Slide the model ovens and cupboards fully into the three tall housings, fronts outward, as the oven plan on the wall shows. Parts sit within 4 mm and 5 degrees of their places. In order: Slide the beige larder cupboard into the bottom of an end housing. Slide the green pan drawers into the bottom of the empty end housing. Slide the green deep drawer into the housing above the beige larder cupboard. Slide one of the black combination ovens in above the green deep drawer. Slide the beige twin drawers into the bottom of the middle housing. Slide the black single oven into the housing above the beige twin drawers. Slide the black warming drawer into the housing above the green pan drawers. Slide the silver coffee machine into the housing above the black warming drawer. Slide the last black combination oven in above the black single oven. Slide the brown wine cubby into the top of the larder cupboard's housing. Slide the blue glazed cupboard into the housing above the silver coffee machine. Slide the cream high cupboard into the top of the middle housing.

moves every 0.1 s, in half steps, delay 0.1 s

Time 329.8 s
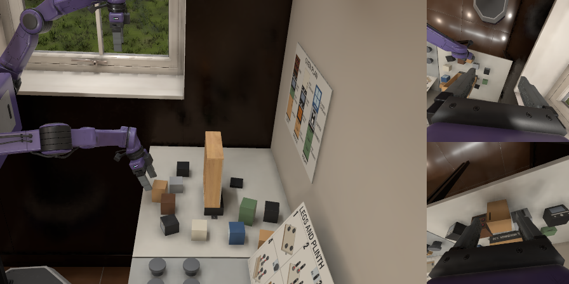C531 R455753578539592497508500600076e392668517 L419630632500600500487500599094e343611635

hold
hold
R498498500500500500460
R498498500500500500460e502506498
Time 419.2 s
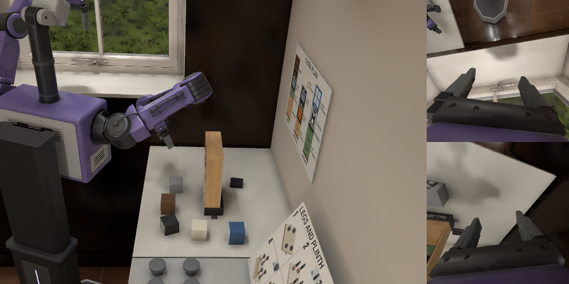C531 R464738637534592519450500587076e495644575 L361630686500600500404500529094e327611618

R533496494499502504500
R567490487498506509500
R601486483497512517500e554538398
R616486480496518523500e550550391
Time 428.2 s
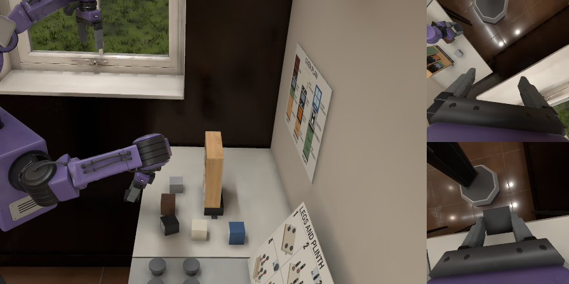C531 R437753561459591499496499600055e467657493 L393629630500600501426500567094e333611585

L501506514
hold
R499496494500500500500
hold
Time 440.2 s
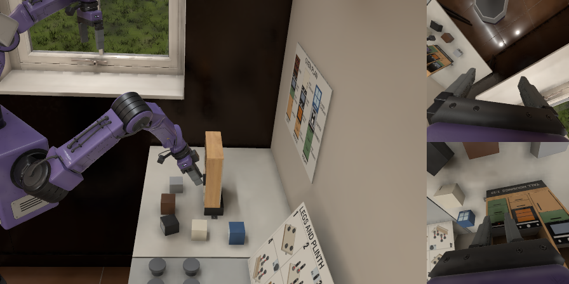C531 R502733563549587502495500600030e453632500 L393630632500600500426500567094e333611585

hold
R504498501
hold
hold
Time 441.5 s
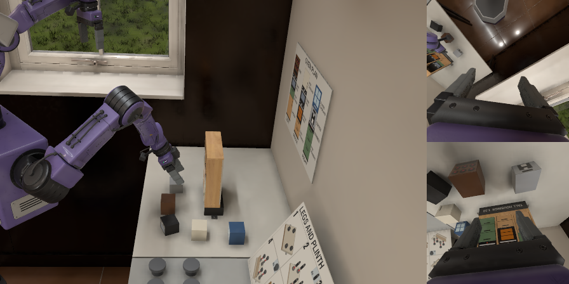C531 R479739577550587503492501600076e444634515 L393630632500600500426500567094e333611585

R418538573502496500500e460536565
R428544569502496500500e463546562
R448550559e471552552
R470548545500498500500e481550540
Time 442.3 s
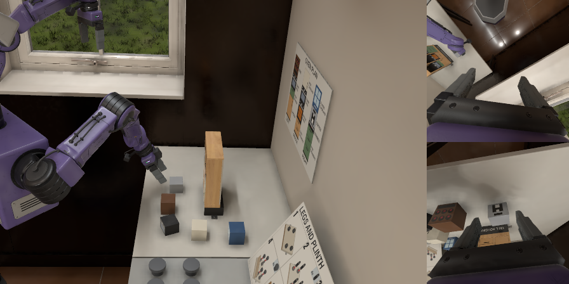C531 R464751593550586505490500599076e435646529 L393630632500600500426500567094e333611585

hold
R511516502
R521532502
R529546503
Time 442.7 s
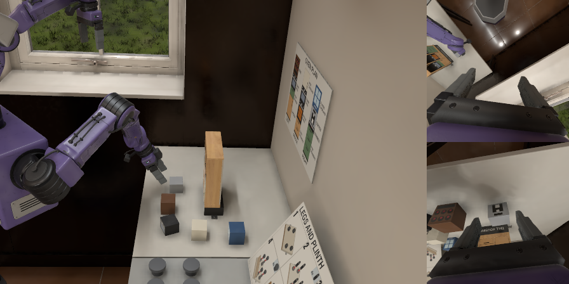C531 R466754593550586505490500599076e436648530 L393630632500600500426500567094e333611585

R529548503
R527546503
R521538502e513536502
R513522502
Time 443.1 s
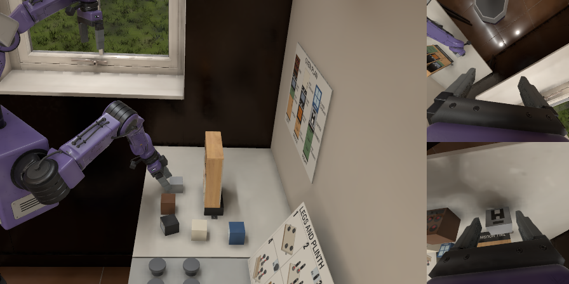C531 R471762594550587505490500599076e438655531 L393630632500600500426500567094e333611585

hold
R502500500
R500500500502498500460
R500500500500498500460
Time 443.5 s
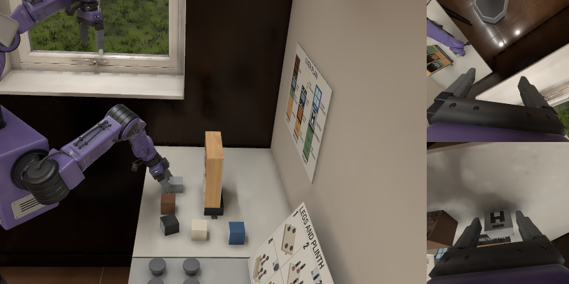C531 R471763594550586505490500599072e439657531 L393630632500600500426500567094e334611585

R500500500500500500460
R500500500500500500490
R500500500500500500490
R500500500500500500490
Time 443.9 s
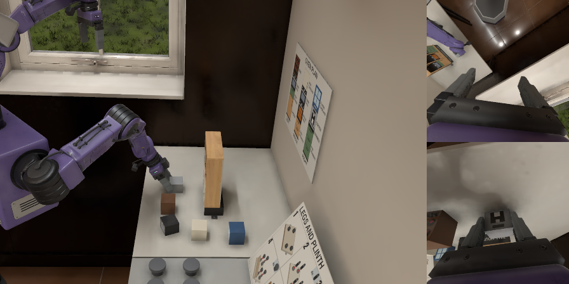C531 R471763594550586505489500599056e438657531 L393630632500600500426500567094e334611585

hold
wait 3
R504468491
R508438480
R516412458500498500500e518414454
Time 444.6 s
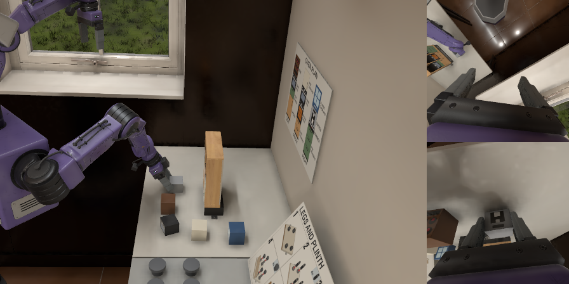C531 R472758592550586506489500599056e439652529 L393630632500600500426500567094e334611585

R521410439500496500500
R528410423500494500500
R531414417500494500500
R532418414498494500500e521422408
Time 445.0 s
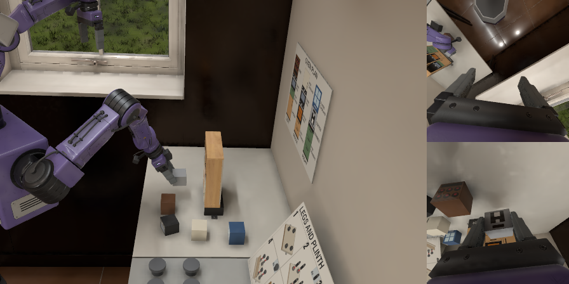C531 R477742580550586508486499599056e442635517 L393630632500600500426500567094e333611585

R533420416498494500500e522432402
R539420417498494500500e521442398
R546426424498494500500e519452401
R556444442e521476421
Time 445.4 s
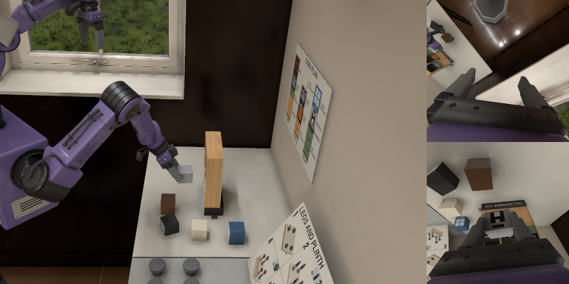C531 R483728565549587510482499598056e446623499 L393630632500600500426500567094e333611585

R558466464e520496447
R542486486
hold
R504498501
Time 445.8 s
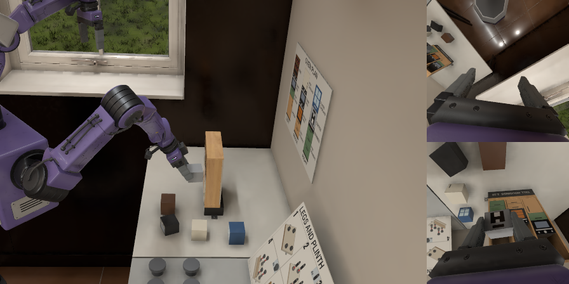C531 R492724561549587509481500598056e449623492 L394630632500600500426500567094e334611585

hold
hold
hold
hold
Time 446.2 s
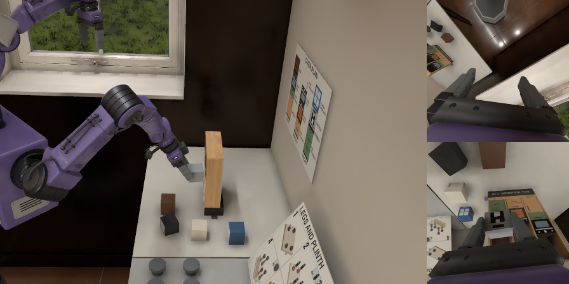C531 R491723561549587509481500598056e449623492 L393630632500600500426500567094e334611585

R510500500502500500500
R518500501
R522500500502502500500
R518498499500506500500
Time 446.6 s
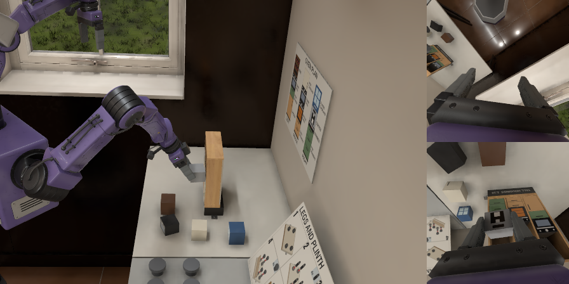C531 R494724561549586510481499598056e450624492 L393630632500600500426500567094e334611585

R516500501500508500500
R517500503500512498500
R523502506500516498500
R530502508500520500500
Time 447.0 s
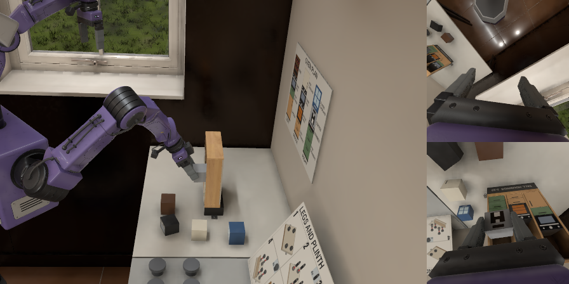C531 R497724562550586506488500599056e450625494 L393630632500600500426500567094e333611585

R534502508
R529502505
R518500501
hold
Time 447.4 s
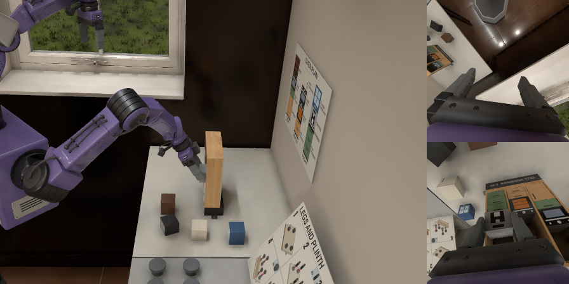C531 R503724563550587503494500600056e451628497 L394630632500600500426500567094e334611585

hold
hold
R500500500
R500500500500502500516
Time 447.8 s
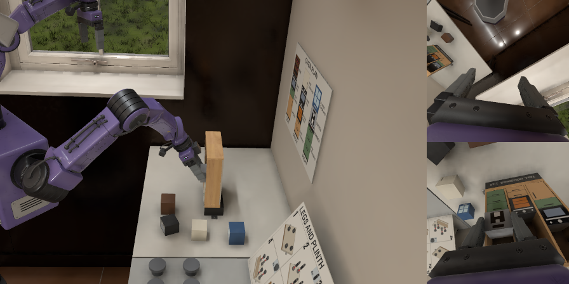C531 R503724563550587503494500600056e451628497 L393630632500600500426500567094e334611585

hold
hold
hold
R496500499
R477504498e496494499
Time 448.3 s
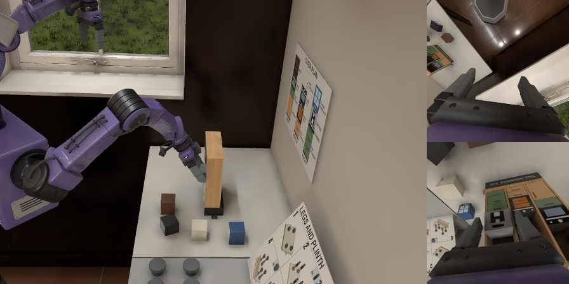C531 R503724563550587503495500600072e451628497 L393630632500600500426500567094e334611585

R459506498e488488502
R459506500e489488504
R476504501
hold
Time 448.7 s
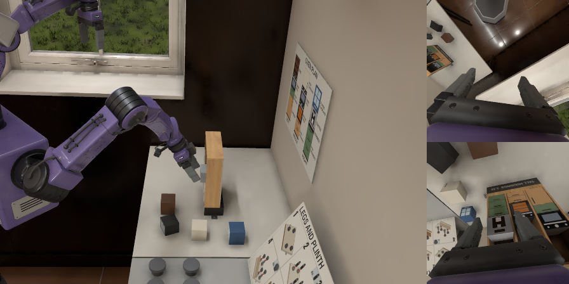C531 R497725562550587503495499600072e449626498 L393630632500600500426500567094e333611585

hold
hold
R500500498500500500460
R500500498500500500460
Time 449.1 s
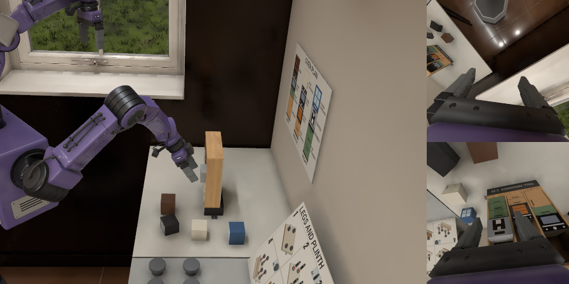C531 R497726563550587503495500600072e449626498 L393630632500600500426500567094e333611585

R498500500500500500462
hold
R506500501
R518500501
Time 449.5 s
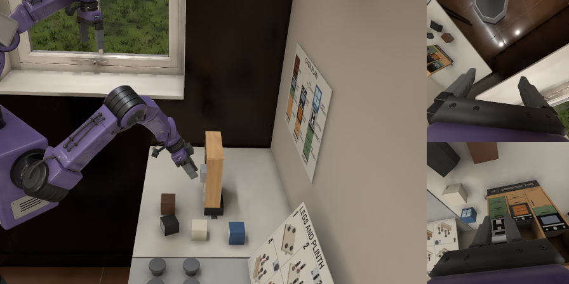C531 R496726563550587503495500600029e449626498 L393630632500600500426500567094e333611585

R528500499
R533500500
R531498500
R525498501
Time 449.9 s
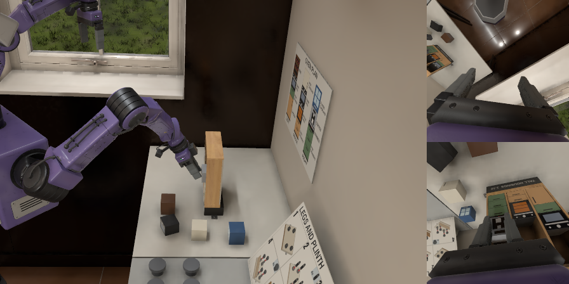C531 R501726563550587503495500600029e451628497 L393630632500600500426500567094e333611585

R516500501
hold
R504500501500500498500
hold
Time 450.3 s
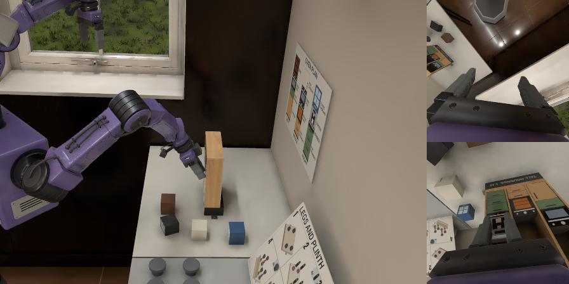C531 R504726563550587503495500600029e452629497 L393630632500600500426500567094e333611585

hold
hold
R474504491500498500500e494488491
R445510478500494502500e487476486
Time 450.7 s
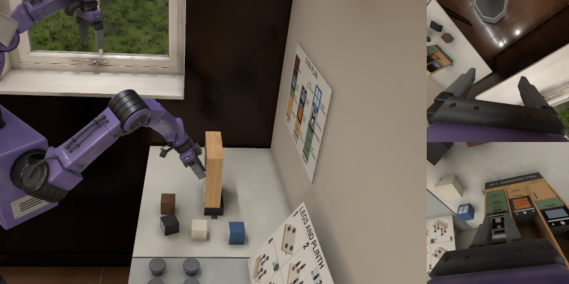C531 R503726563550586503495500600029e452629497 L393630632500600500426500567094e333611585

R419522459499488504500e483468475
R413532439499482504540e485468464
R412542425498476509540e495476452
R417548420498470511526e502482447
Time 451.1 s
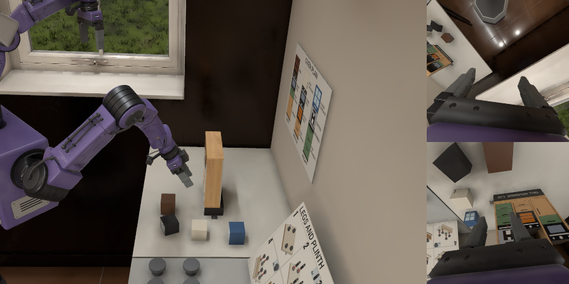C531 R488731553547588508484500599070e449623491 L393630632500600500426500567094e333611585

R421550417496468511500e507490444
R423552417496468511500e512498445
R423556419498472511500e519508451
R430560424498476509500e529522458
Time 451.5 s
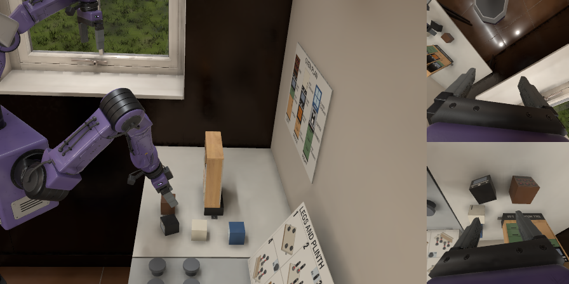C531 R474741538539591515465500594075e451622481 L393630632500600500426500567094e334611585

R448564441499484506500
R469560457499490504500
R488542478
R496520491
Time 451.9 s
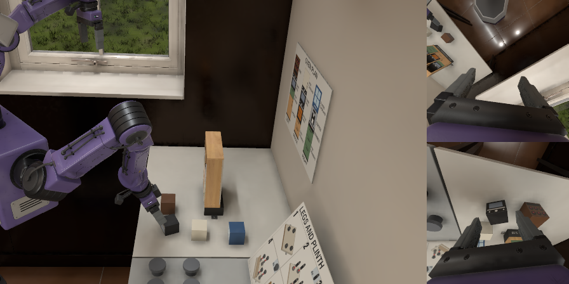C531 R466751529535592517457499590075e457629477 L393630632500600500426500567094e333611585

hold
hold
hold
R509522504
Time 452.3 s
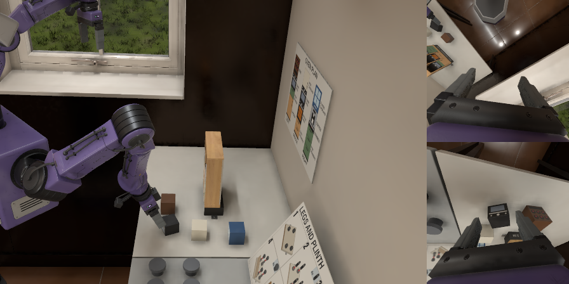C531 R466752529535592517457499590075e458629477 L393630632500600500426500567094e333611585

R518548509
R525564512
R523558512498500498500
R514536508
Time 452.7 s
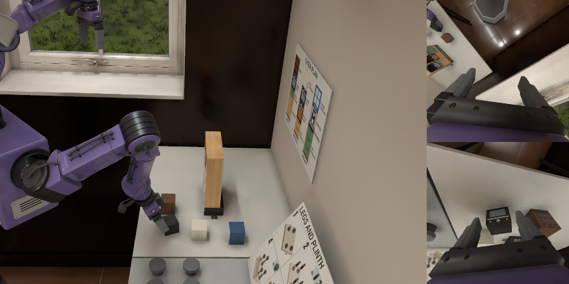C531 R470761531535592517458500591075e462638482 L393630632500600500426500567094e333611585

hold
R500500500502500500500
R498500500502500500460
R500500500500500500460
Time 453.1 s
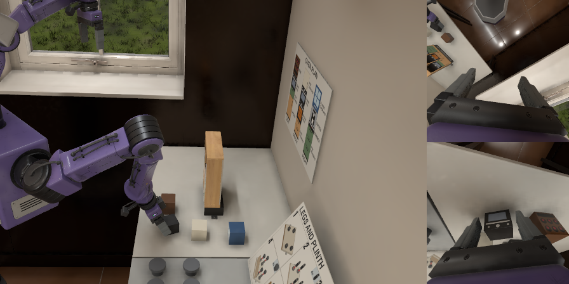C531 R470763531536592517458500591075e463639482 L393630632500600500426500567094e333611585

R500500500500500500460
R500500500500500500490
R500500500500500500490
R500500500500500500490
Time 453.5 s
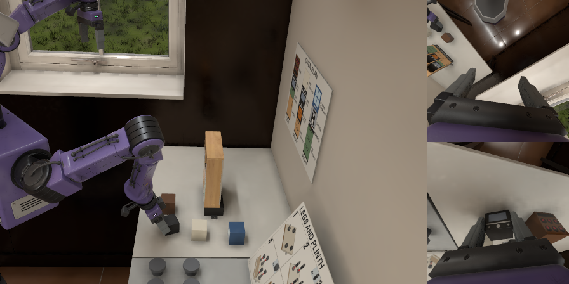C531 R471763531536592516458500591056e463640483 L393630632500600500426500567094e333611585

hold
hold
hold
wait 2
R506470509500502500500
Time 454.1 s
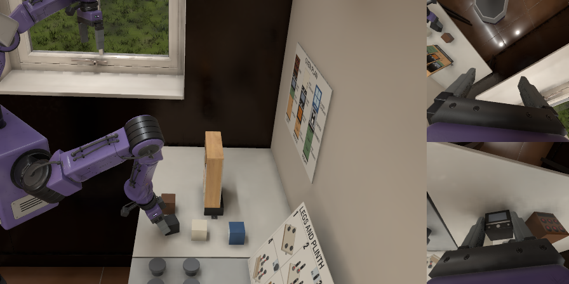C531 R471763531536592516458500591056e463640483 L393630632500600500426500567094e333611585

R512440520
R524414538500504500500
R531408553500506500500
R538410568500510500500
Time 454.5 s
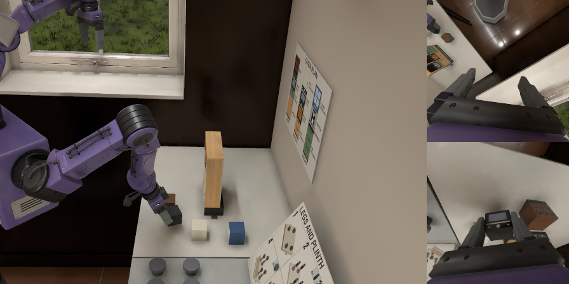C531 R474750537536592516460500592056e456629484 L393630632500600500426500567094e333611585

R537414576500512500500
R532420583500512500500e474478521
R525422587500514500500e486492521
R518428592500516500500
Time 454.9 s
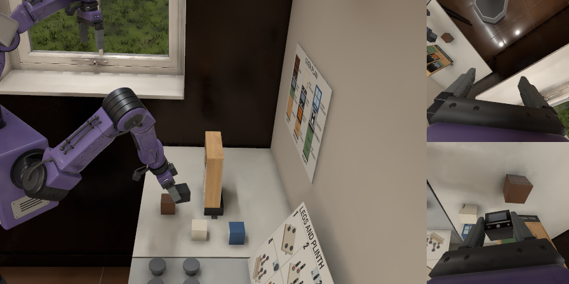C531 R480735552537592512467500594056e450623488 L393630632500600500426500567094e333611585

R515434597500518500500
R517444601502518500500
R527452599502516500500e497526558
R539468578502512500500e507532546
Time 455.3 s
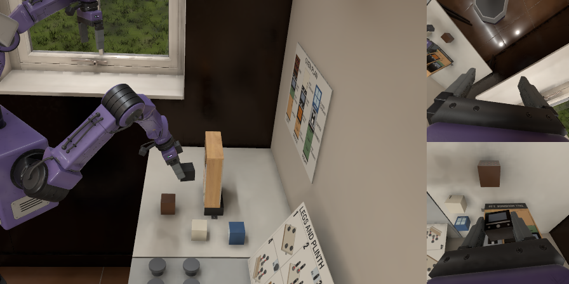C531 R484724570538592508478500598056e448625498 L393630632500600500426500567094e333611585

R546480550500508500500e512532530
R537490523
hold
hold
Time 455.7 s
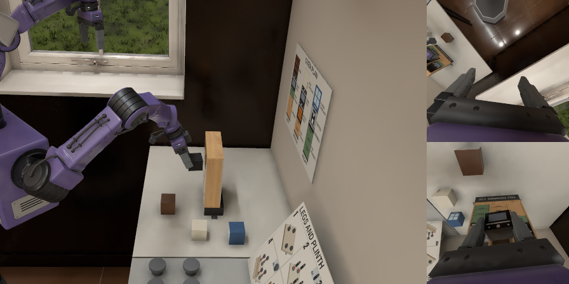C531 R491722576538592507481500598056e450630502 L394630632500600500426500567094e333611585

hold
hold
R508500500
R518502501502498498500
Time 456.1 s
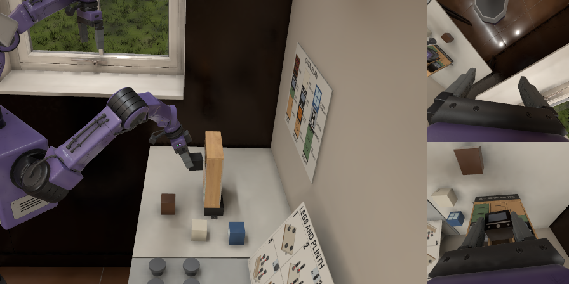C531 R490721577538592507481500598056e450630502 L393630632500600500426500567094e333611585

R522500498502502498500
R520500498500506500500
R516498501500508500500
R515500503500510500500
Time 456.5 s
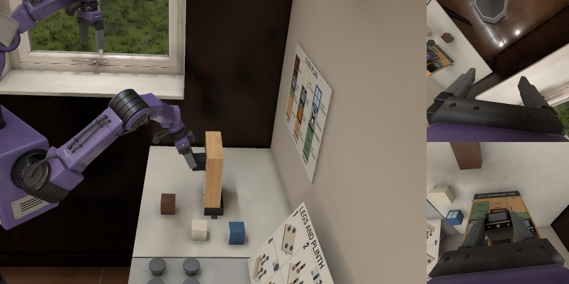C531 R494722577539592506483500599056e451631503 L393630632500600500426500567094e333611585

R524500508500516500500
R531502510500518500500
R534504508500514500500
R529504505
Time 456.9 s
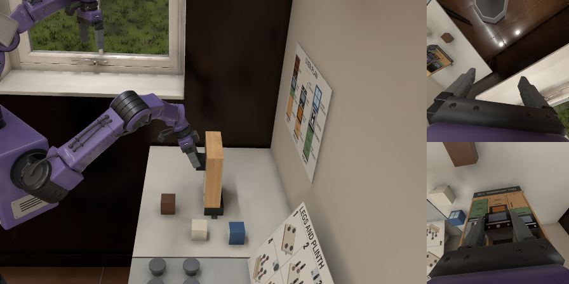C531 R499722578539592502493500600056e451634507 L393630632500600500426500567094e333611585

hold
hold
R500498500
hold
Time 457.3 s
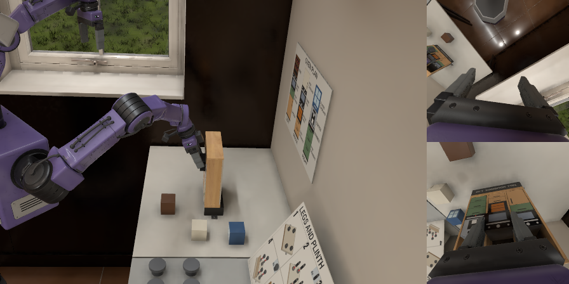C531 R502722578539592502494500600056e451635507 L393630632500600500426500567094e333611585

hold
R500500500500500500516
hold
hold
hold
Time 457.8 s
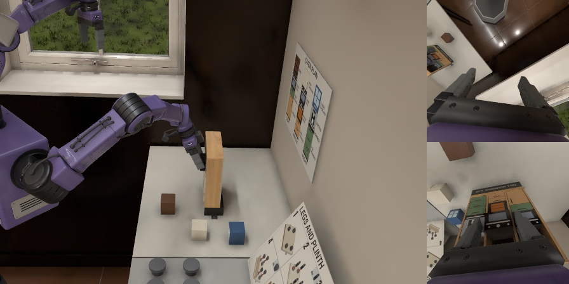C531 R502722578539592502494500600072e451635507 L393630632500600500426500567094e333611585

R496500499
R477502498
R459504500500502500500
R461504499
R477504498
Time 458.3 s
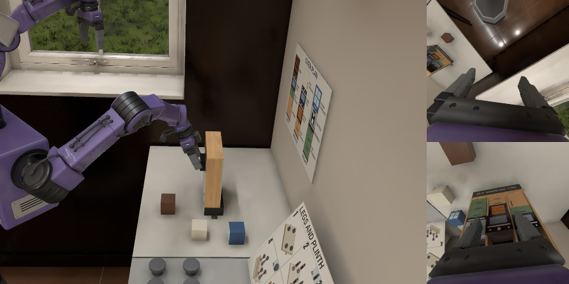C531 R497723578539592502494500600072e449633507 L393630632500600500426500567094e333611585

hold
R500502500
Re506504497
R500500500500500500460
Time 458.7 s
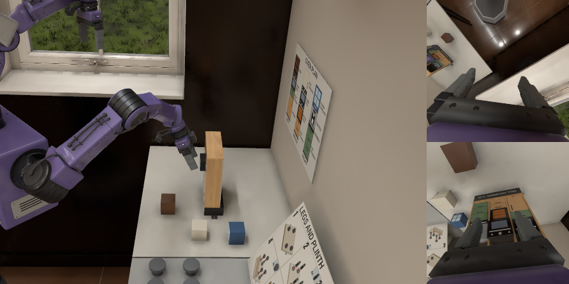C531 R495723578539592502495500600072e449633507 L393630632500600500426500567094e333611585

R498498500500500500460
R498498500500500500462
hold
R508500500
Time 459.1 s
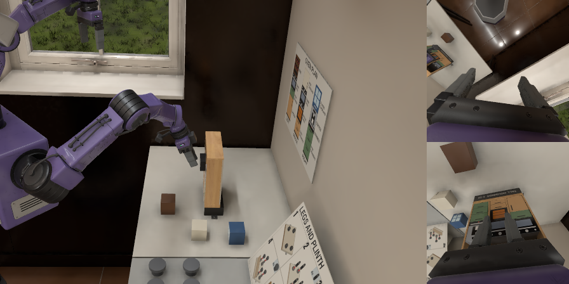C531 R495723578539592502495500600029e449633507 L393630632500600500426500567094e333611585

R518500501
R528502499
R533502500
R531500500
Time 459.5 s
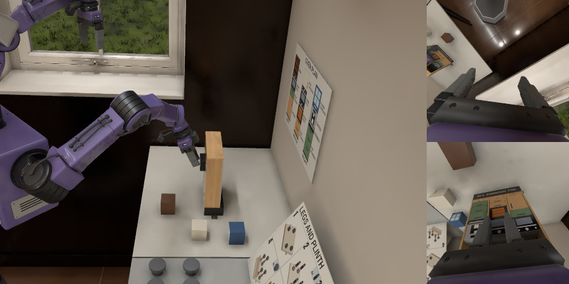C531 R499723578539592502495500600029e451635507 L393630632500600500426500567094e333611585

R525498501
R515500501
R508500500
hold
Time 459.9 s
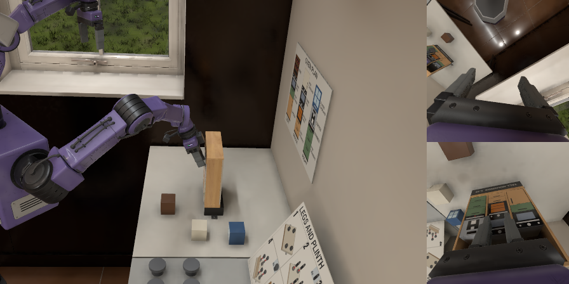C531 R503723579539592502495500600029e452637508 L393630632500600500426500567094e333611585

hold
hold
R475504497
R447508490
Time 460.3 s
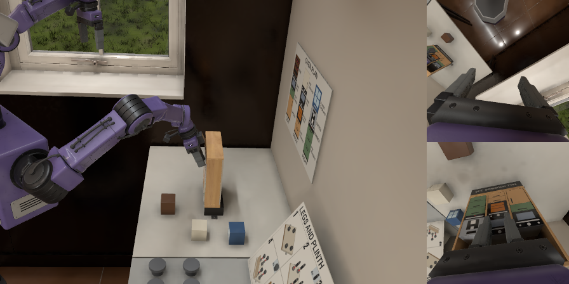C531 R502723578539592502495500600029e452636507 L393630632500600500426500567094e333611585

R417520479e476462492
R406528467500500500540e474460491
R403538460500500500540e473464495
R406544455500500500540e468466502
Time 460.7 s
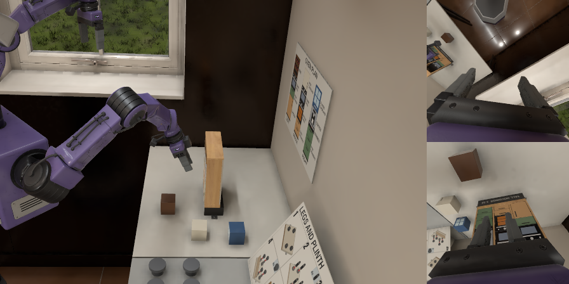C531 R486728574540592502495500600065e447629506 L393630632500600500426500567094e333611585

R409550452500502500511e465472509
R410550454
R414554455
R420558456
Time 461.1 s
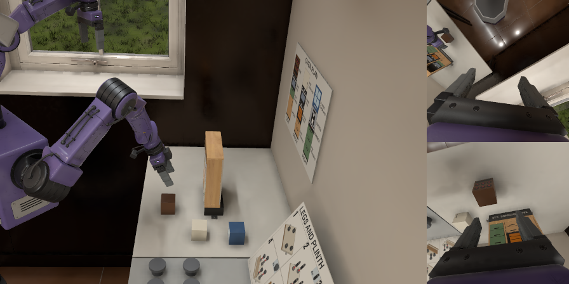C531 R470737565540592502495499600076e439624509 L393630632500600500426500567094e333611585

R442562464e472506534
R464556474
R485538487
R495518495
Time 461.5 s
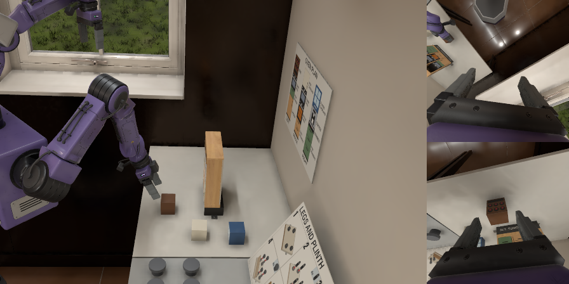C531 R461747560540592502496500600076e434626515 L393630632500600500426500567094e333611585

hold
hold
hold
hold
